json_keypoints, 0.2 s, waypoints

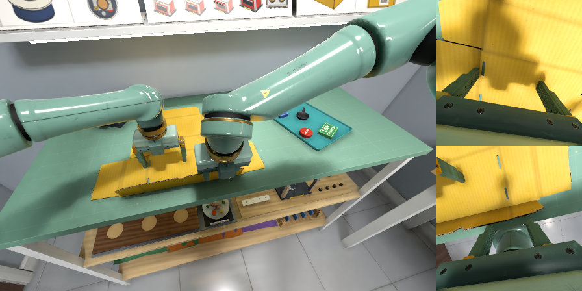R 430 -71 72, 22 0 -98, 1 -100 0, 60. L 551 80 15, 1 0 -100, 1 -100 0, 110. Base. Head -11 46. Camera 181 -16 436, 68 -14 -72, -20 -98 0
{"right": {"points": [404.3, -70.9, 189.2, 430.1, -31.3, 72.0, 430.5, -110.9, 72.2]}, "left": {"points": [550.1, 79.8, 134.9, 551.8, 14.9, 14.8, 550.6, 144.9, 14.9]}, "base": [0.0, 0.0, 0.000], "head": [-0.199, 0.800]}

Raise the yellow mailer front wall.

{"right": {"points": [480.4, -70.6, 179.3, 485.3, -31.5, 59.2, 485.5, -111.0, 59.7]}, "left": {"points": [550.1, 79.6, 126.4, 550.2, 14.6, 6.4, 550.1, 144.6, 6.4]}, "base": [0.1, 0.6, -0.001]}
